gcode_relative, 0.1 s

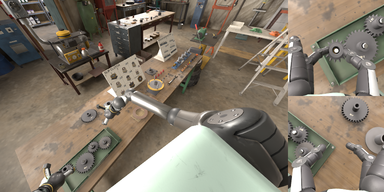R 582 -9 140, 34 50 -80, 86 -52 5, 46, tips 0 -32 144, 23 103 129, 0 31 146, -23 103 129. L 421 289 87, 56 -11 -82, -25 -97 -4, 24, tips 0 22 144, 23 -86 142, 0 -20 146, -23 -78 145. Base. Camera 119 -42 799, 55 -36 -75, -55 -84 0

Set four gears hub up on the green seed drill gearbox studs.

T1 G91 G1 X0.0 Y0.0 Z0.0 A0.0 B0.0 C0.0 S45.8
T2 G91 G1 X0.0 Y0.5 Z-5.8 A0.0 B0.0 C0.0 S10.0
